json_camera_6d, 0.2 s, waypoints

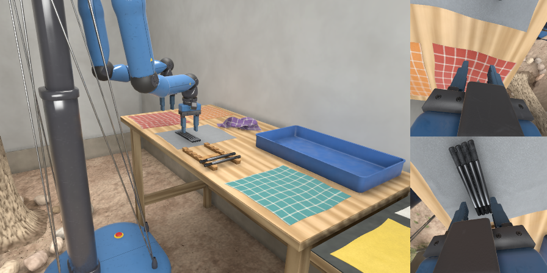R -73 -35 1420, -2 95 33, 90 -13 41, 52. L -201 -153 1602, -2 95 32, -84 16 -52, 45. Base. Camera 478, 1 -95 -32
{"right": {"position": [-0.073, -0.035, 1.420], "rotation": [-0.433, -0.301, 0.850, 0.901, -0.127, 0.414], "gripper": 0.052}, "left": {"position": [-0.201, -0.153, 1.602], "rotation": [0.546, 0.283, -0.789, -0.838, 0.160, -0.522], "gripper": 0.045}, "base": [0.000, 0.000, 0.000]}

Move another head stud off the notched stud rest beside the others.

{"right": {"position": [-0.061, -0.029, 1.398], "rotation": [-0.336, -0.309, 0.890, 0.942, -0.092, 0.324], "gripper": 0.052}, "left": {"position": [-0.201, -0.153, 1.602], "rotation": [0.546, 0.283, -0.789, -0.838, 0.161, -0.522], "gripper": 0.045}, "base": [0.000, 0.000, 0.000]}
